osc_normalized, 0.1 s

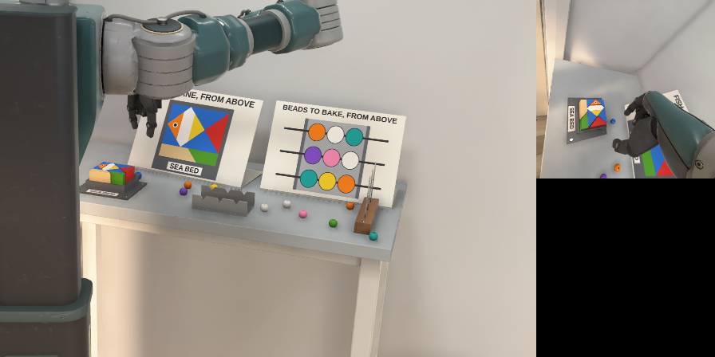R 551 -120 142, 0 0 -100, 85 52 0, 32, tips 15 14 125, 15 80 125, 6 44 74, -10 40 66, -21 39 59. Base. Camera -1081 -189 606, 94 -12 -33, -11 -99 6

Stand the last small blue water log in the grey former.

done
